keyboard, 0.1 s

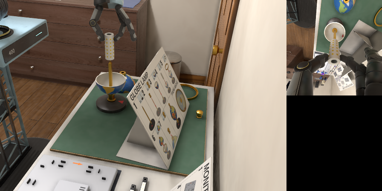R -120 406 1054, 2 94 -34, 100 0 6, 30, tips 0 -28 176, 30 99 175, 0 25 178, -30 94 176. Base. Camera 745, 2 54 84, 100 -3 0

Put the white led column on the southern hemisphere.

> f7 x15
